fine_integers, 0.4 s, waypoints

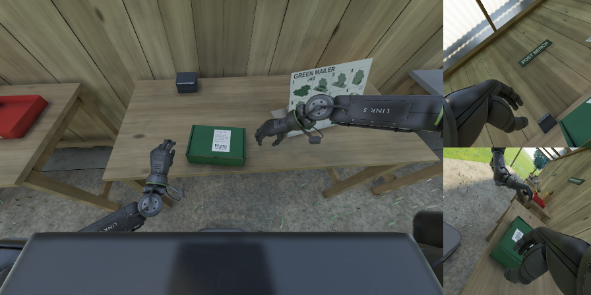R 435 -166 1002, 0 3 -100, 13 99 3, 35, tips 13 15 104, 18 63 105, 3 63 105, -11 64 102, -23 65 92. L 421 178 993, 88 -8 -47, -47 4 -88, 20, tips 12 -22 105, 20 -55 105, 5 -56 105, -8 -33 56, -18 -33 50. Base. Head 0 58. Camera 121 0 1474, 53 0 -85, 0 -100 0
43482,-16593,100207,1991,31332,421,3528,1263,1543,10439,1792,6346,10543,341,6317,10487,-1066,6393,10222,-2319,6524,9182,42123,17789,99292,-14992,16409,-9855,2037,1226,-2238,10497,1969,-5519,10514,535,-5551,10532,-847,-3349,5583,-1770,-3327,4968,0,0,0,2,10106

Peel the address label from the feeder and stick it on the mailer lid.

done
